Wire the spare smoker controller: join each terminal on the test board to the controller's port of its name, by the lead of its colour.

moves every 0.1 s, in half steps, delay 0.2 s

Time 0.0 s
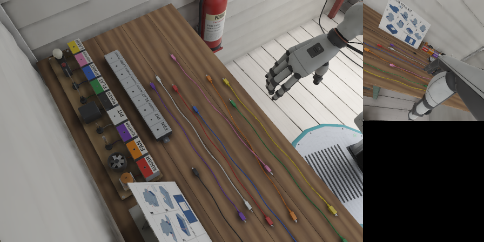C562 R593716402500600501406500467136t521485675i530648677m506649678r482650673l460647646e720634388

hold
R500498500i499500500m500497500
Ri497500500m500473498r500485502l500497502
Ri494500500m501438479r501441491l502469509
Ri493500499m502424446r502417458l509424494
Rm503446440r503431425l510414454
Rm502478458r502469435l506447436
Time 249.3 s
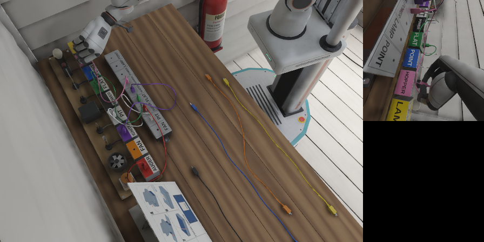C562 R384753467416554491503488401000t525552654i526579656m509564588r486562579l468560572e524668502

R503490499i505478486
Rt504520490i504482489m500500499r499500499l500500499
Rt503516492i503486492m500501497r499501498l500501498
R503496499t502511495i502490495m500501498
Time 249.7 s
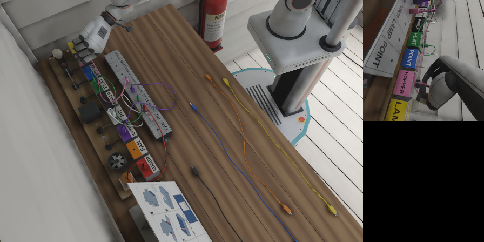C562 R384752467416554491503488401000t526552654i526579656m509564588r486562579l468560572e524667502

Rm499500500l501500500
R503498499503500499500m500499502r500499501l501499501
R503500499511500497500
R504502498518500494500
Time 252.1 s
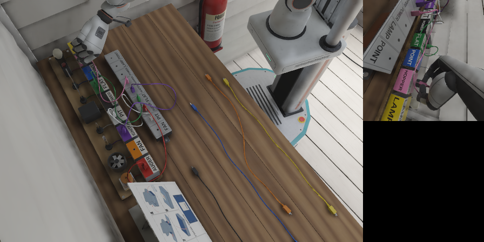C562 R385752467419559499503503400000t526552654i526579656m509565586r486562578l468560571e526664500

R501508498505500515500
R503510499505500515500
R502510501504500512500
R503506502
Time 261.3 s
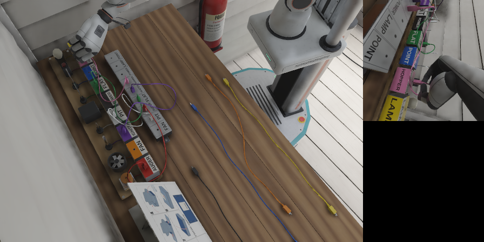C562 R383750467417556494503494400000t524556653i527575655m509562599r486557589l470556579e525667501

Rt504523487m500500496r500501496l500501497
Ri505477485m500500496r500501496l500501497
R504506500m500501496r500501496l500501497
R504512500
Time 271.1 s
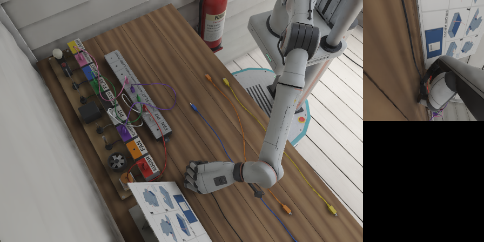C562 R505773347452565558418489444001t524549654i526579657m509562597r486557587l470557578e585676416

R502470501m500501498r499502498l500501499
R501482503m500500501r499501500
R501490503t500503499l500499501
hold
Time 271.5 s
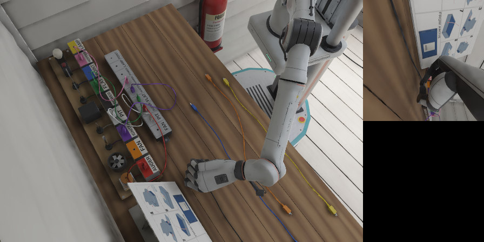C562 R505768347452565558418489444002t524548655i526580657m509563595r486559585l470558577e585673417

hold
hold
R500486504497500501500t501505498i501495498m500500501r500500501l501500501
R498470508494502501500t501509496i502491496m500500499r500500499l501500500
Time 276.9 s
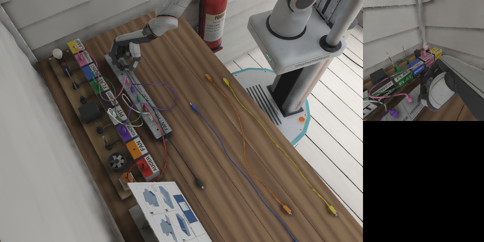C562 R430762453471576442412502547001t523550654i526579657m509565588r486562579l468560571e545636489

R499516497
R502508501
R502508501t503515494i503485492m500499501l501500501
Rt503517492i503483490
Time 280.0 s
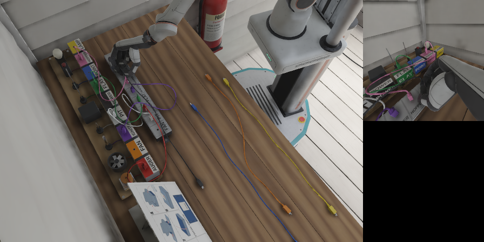C562 R429766453470576443412501547000t523549654i526579657m509564589r486562579l468560572e542640488

hold
R503520499
Rt504520491i504481489
R503516499t501507498i501493497
R503512499t500499500i501500500
R503506499t500499500i500501500
R503502499t500498500i500503500
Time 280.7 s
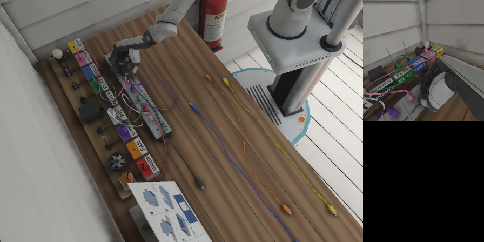C562 R429766453470576443412501547001t523549653i526579656m509564589r486562579l468560572e542640488

R503496499t500498500i499503500
R503492502t500494501i499507500m500499503r500499502l500499502
R508488510500502500500t500488502i498513500m500499508r500500505l501496504
R515482518t499485503i498517499m500498510r500498506l502496506
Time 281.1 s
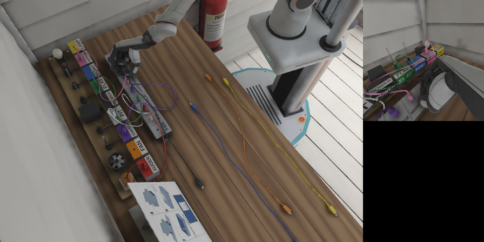C562 R429766453470576443412501548009t523544654i525585657m509563591r486561581l468559573e543639488

R523460519499502502500t497485512i497517507m500499510r500497509l501499506
R532436513500500504500t498487518i497517517m499500508r500498505l501500504
R536426487500492504500t503488517i498512520
R540428459499484506500t502493510i500506512m500500503r500500503l500500502
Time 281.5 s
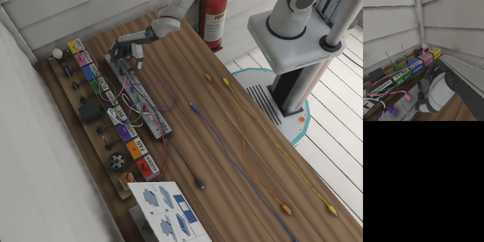C562 R434758456468576443413500549036t520526667i522606666m509562602r486559589l469556580e549633490

R544448436498480503500t500498504i500502504l500500502
R553466422498478499500t500500501m500500501l500500502
R557482418499476497500t499500500r500499502l501500502
R558488416499476497500l501500502
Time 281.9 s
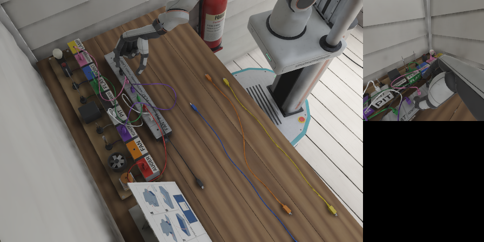C562 R443746443474575439407498537046t522520677i521613678m509562605r486559592l469556582e559625488

R557496418499476497500t499500500
R558498416499474497500l501499501
R560498415500474496500
R558498416500474496500
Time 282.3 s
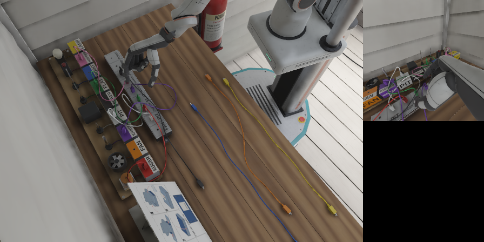C562 R456745425486576436402499520047t521520677i521613678m509562606r486558593l470556584e564623484

R558498416501474498500
R561500416501474498500
R561500416501474498500
R558498416501474498500
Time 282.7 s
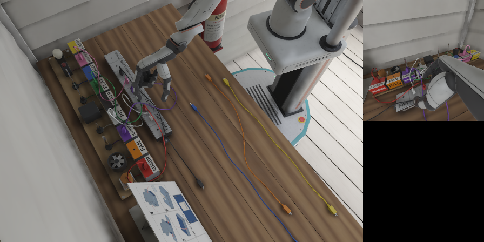C562 R471745403501577436400501499047t521520677i521613678m509562606r486557593l470555584e566623480

R558498416501474498500
R558498416501474498500
R558498416501474498500
R558498416502474501500
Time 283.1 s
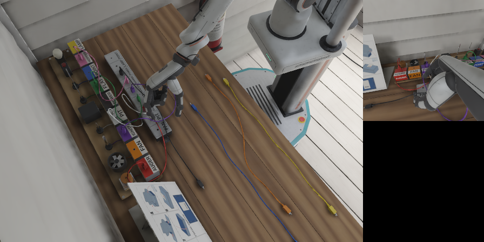C562 R482745387512578439402502483047t521520677i521613678m509562606r486557593l470555584e568624474

R557500418502476501500
R558498416502476501500
R558500416502476501500
R557506418502476504500
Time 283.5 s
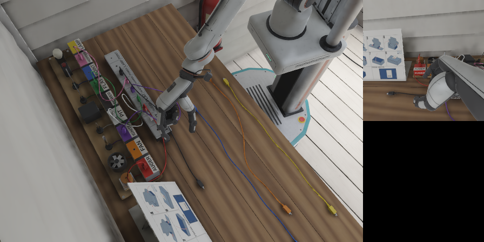C562 R495745368523580444406502465047t521520677i521613678m509562606r486557593l470555584e569626467

R556514420503478502500
R551522428504480500500
R543532442503482499500
R532538456503488499500
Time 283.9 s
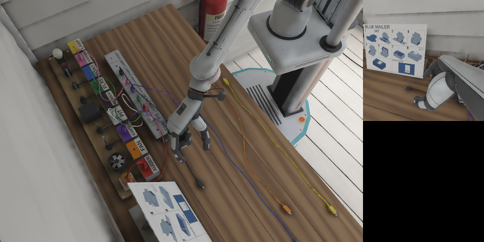C562 R508749351531582452414503449047t521520677i521613678m509562606r486557593l470555584e568631458

R519536472503492499500
R513528482
R507518493500498500500
R504510498
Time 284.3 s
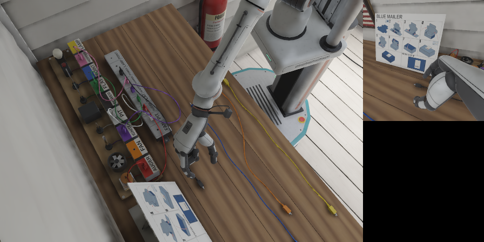C562 R513758343535583456418505443047t521520677i521613678m509562606r486557593l470555584e566636452

hold
R502498501
hold
hold
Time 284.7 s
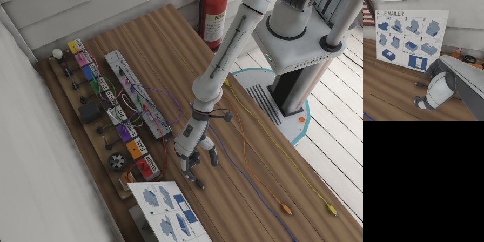C562 R514759342535583457418505443047t521520677i521613678m509562606r486557593l470555584e566637451

hold
hold
R500496504
hold
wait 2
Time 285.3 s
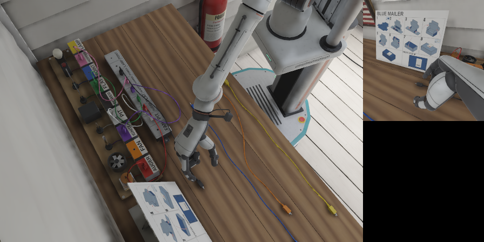C562 R513759343535583456418505443047t521520677i521613678m509562606r486557593l470555584e566637451

R505508496
R509520489501498498500
R512534484
R513540487498496499500
R514536497
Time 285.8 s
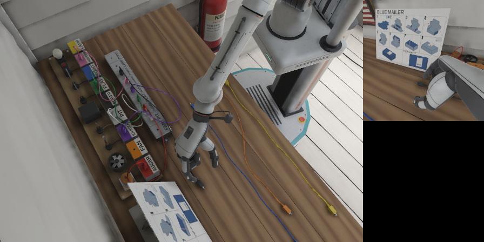C562 R514762341536583457419506442047t521520677i521613678m509562606r486557593l470555584e565640448

R512528507499498502500
R513514513
R512502512
R509502508
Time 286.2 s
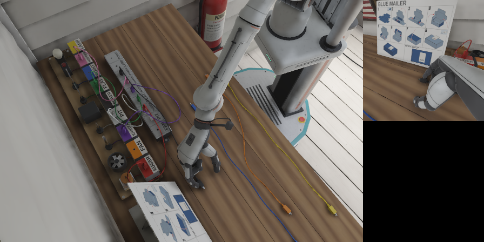C562 R517770340536583458420505440047t521520677i521614678m509562606r486557593l470555584e564643446

hold
Ri500498501
hold
Rt500501499i500495495
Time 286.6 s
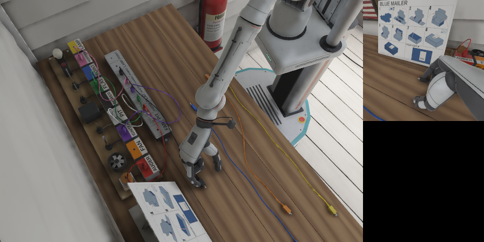C562 R518770341536583457420504440047t521520677i521614678m509562606r486557593l470555584e564643446

R505498503t501506492i501490484
R503490502500500500500t502511483i502489479
R499480502497500501500t501507484i502491485
R495478504496500502500t500502492i502491494
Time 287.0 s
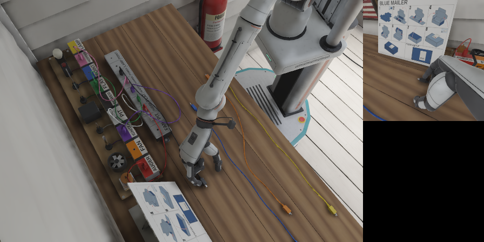C562 R518770341536583458420505440037t522525672i522604667m509562606r486557593l470555584e564642446

R490482505498500503500t500504493i501490499
R485484505498500503500t501510495i500494500
R482490503498500503500t501510496i500495500
R482494503498500503500t501508499
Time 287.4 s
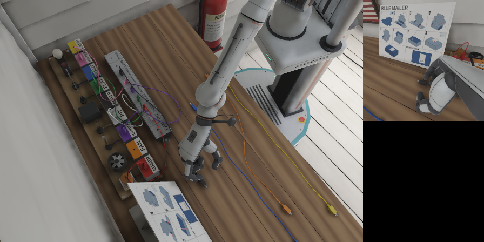C562 R516766341534583456420501440021t523534656i524592657m509562605r486557593l470555584e564641448

R482498503498500503500t501503500
R485498502
R486498503497500501500t500502500
R486498503t500498499
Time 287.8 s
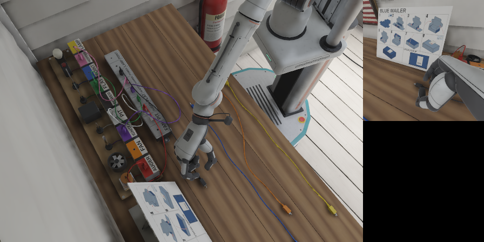C562 R512765341533583455420499440013t524542655i525590657m509562605r486557593l470555584e563642448

R491498504499500502500t500502498i501495498m500500499r500500499l500501499
R496498502t500501500i500499500m500501500r500500501l500500501
Rt500504500i500497499m500500499r500500499l500501500
Rt501507498i501494497m500500496r500500496l500501497
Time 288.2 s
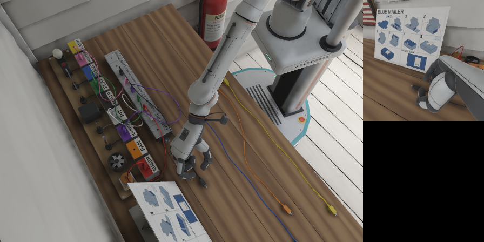C562 R509766341532583454420498440011t524543654i525588656m509562605r486557593l470556584e562643448

Rt500501500i500501500m500500501r500499500l501500500
Rr500500502
R502500501i499504502l500500502
R507508493500502500500l500500501
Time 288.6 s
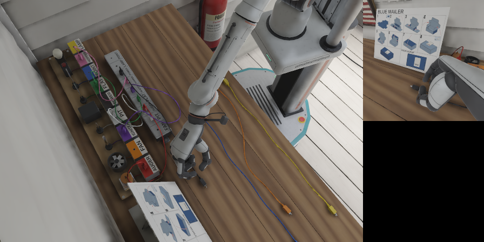C562 R509766341532583454420498440008t525546654i525588656m509562604r486557593l470555584e562643448

R514520485500504500500
R520530479499506502500
R518534478499506502500
R514532485500504500500
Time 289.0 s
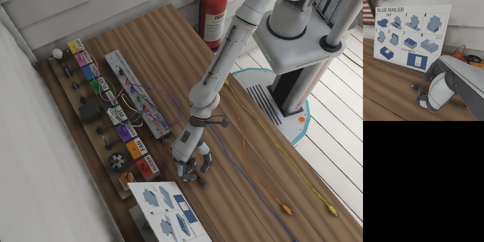C562 R512770338531583453418498442010t524545654i525589657m509562605r486557594l470556585e562645445

R507524493500504500500
R504516498
R502506501
hold
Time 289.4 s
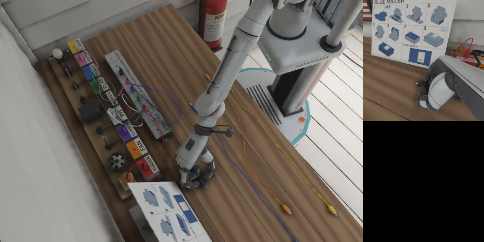C562 R513776335530583453417498444009t525545654i525589657m509562605r486557594l470555585e562649441

Rt499500501
hold
hold
R502506501t499504501i500495500
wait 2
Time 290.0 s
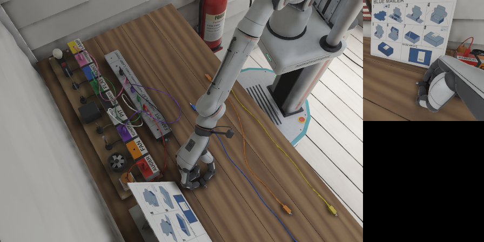C562 R513776335530583453417498445007t525546654i525587657m509562605r486557594l470555585e562649441

Rt499503500i501495500
hold
Ri501495500
Rt499499500i500499500
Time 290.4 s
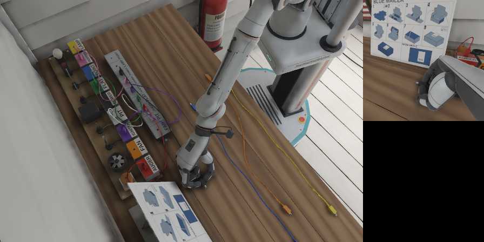C562 R513776335530583453417498445002t526549654i526582657m509562605r486557594l470555585e562649441

Rt499501499i500498498m500500498r500500498l500500498
Rt499502499i500498498m500499495r500500496l501500496
R502504504t499503500i500497499r500500496l501501496
R502500504m500500495r500500496l501501496
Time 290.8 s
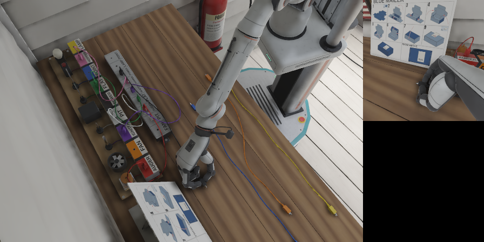C562 R513776335530583453417498445001t526549653i526581656m509562603r486557592l470556583e562649441

R502494504m500500495r500500496l501501496
R502484504
R501470503t499503499m500500496r500501496l500501497
R501466503t500502499i500498499m500501497
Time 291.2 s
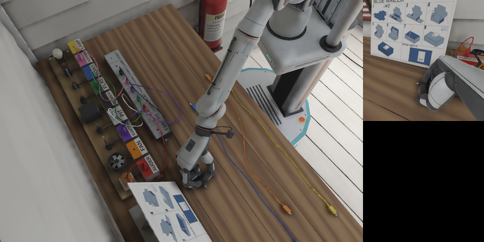C562 R514774335530583453417498445001t525549654i526581656m509561596r486557587l470557578e563648442

R501474503m500501499r499502498
R501486503m500501501r499501500l500500501
hold
hold
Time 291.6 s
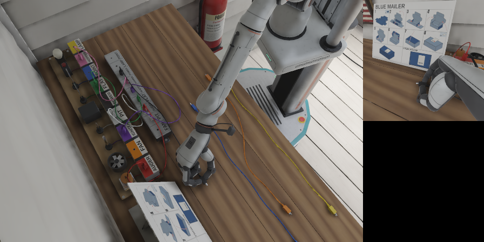C562 R513770335529583453417498445001t525549654i526581656m509562595r486559584l469558576e564645443

hold
R501486503499500502500t501505498i501495498m500500502r500500501l501499501
R497470505500498504500t501509497i501491496m500500501r500501500l501500500
R488446512502492513500t501512495i502488494m500501497r500501497l501501498
R480428518504486521500m500500496r500501496l501501497
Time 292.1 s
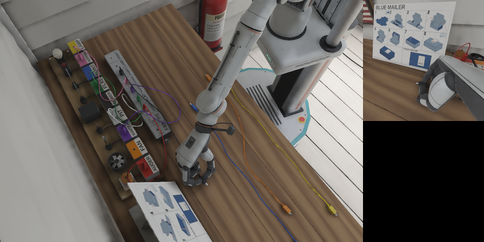C562 R513767335528583453417497444000t525550654i526580656m509562596r486559586l469557577e565644445

R475418522505482526500t502513495i503487494m500500496r500501496l500501497
R470420526507480528500m500501497r500501497l500501497
R463422529507478530500t502515493i503485492m500501497r500502498
R459430533507478530500t502518491i502482489m500501498
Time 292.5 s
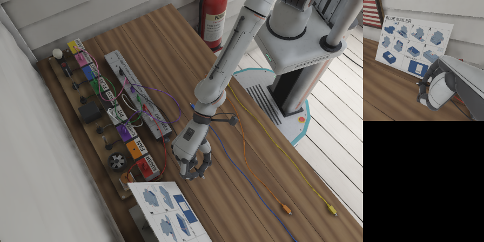C562 R506751340517589459427484434000t525551654i527580657m509563591r486560581l469559574e568635452

R450440540506480529500t503520490i503480488r499501499
R444454545504480528500t503522488i501478485
R438468551506480529500t504525487i498476484
R435478552507480528500t505525486
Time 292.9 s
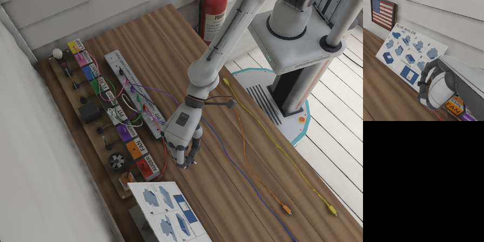C562 R495738349502594465443472422000t524551654i527580657m509564589r485561580l469559572e568630460

R433486552506480529500i505476484
R432494554506480529500
R433496552506480529500
R430496556506480529500
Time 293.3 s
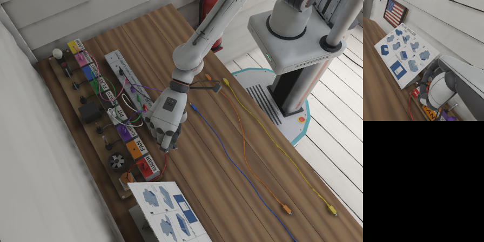C562 R481735359488594469461466414000t525551654i527580657m509564589r485561580l469559572e564630465

R435498556504482528500
R437498557506482529500
R437496560506480529500
R439498561506480529500
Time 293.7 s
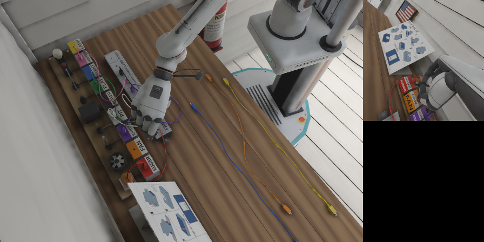C562 R463735372469590470485464408000t525551654i526580657m509564589r485561580l469559572e557632469

R438498563506480529500
R441498565506480529500
R443498566506482529500
R445500567506482529500
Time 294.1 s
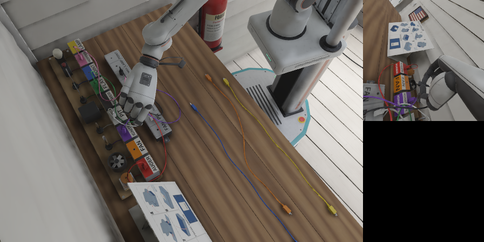C562 R450734384456584468505467406000t525551654i526580657m509564589r485561580l469559572e551635474

R443498566506480529500
R445502567506480529500t503526486i505474484
R446504568506480529500
R446510568506482529500
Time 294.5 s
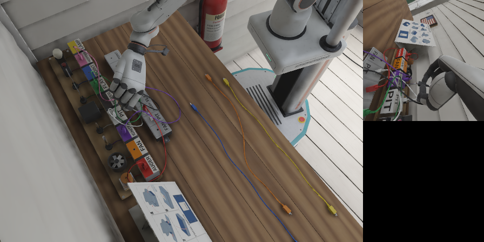C562 R437734398443574464527475407000t525551654i526580657m509564589r485561580l469559572e544640480

R449518565506482529500
R452530560507482528500
R463544545504484524500
R478554529503488518500
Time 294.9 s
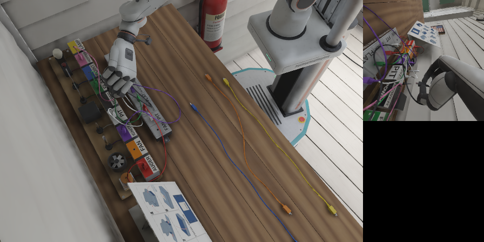C562 R425737413433561458545487412000t524551655i526580657m509564589r485561580l469559572e536648486

R491552515503494511500
R496538507t504526486i506475484m500500499
R501524503t503522489i504479487r500501499l500500499
R501512503t502517492i503483490m500501498r500501498l500501499
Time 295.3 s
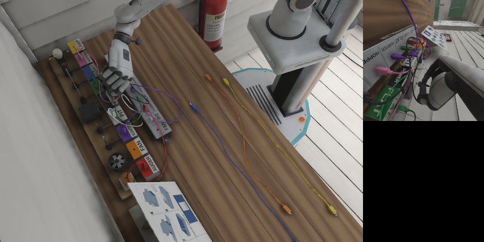C562 R419748418430555453553495415000t524551655i526580657m509564589r485561580l469559572e531656488

R502504501502500501500t502513494i503486493
Rl501500500
Rm500500501
hold
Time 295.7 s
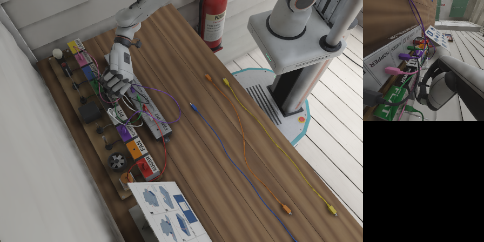C562 R419750418430555454553496415000t524551655i526580658m509565587r485562578l468560571e530657488

hold
Rm500499501r500500501
hold
R503498499
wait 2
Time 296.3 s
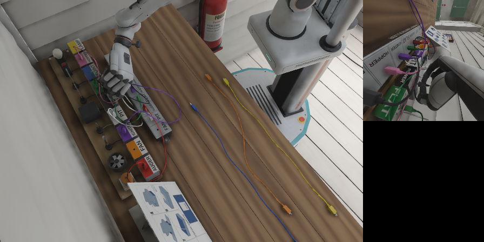C562 R419750418430555454553496415000t524551655i528580658m509564589r486562579l469560572e530657487

hold
R502508501498500499500
R501516498
R494514487496500500500
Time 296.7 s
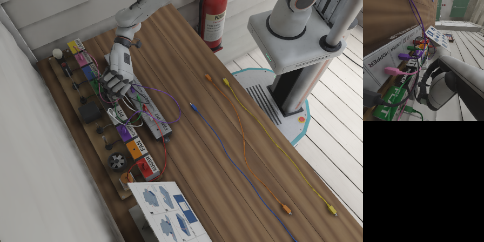C562 R419752418431555454553495415000t524551655i528580658m509564589r486562579l469560572e530657487

R487502476494500499500
R486500470495500497500
R486496470497500498500
R491492480497500498500t502515494i501485492
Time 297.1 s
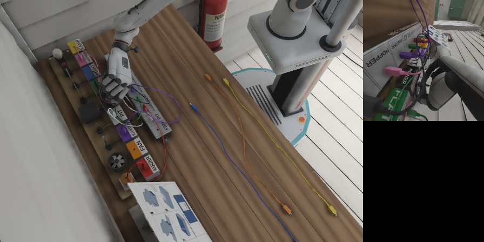C562 R417753413431554452553491415000t524551655i528580658m509564589r486562579l469560572e528663486

R497486493496500500500t502513494i501487492
R507490511494500499500
R513498524i502486492
R511508521496500500500t502515494i502485492
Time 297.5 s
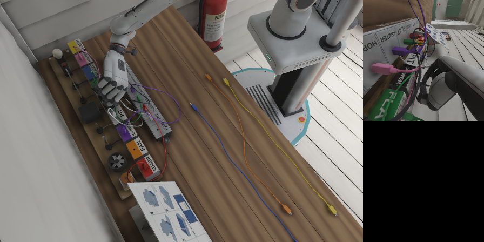C562 R416751411432554450552488416000t523551655i527580658m509564589r486562579l469560572e527664485

R505516510497500498500t502513494i502486492
R502518504t503515493i503485491
R502512501t503513494i503486492
R503510502t503515494i503485492
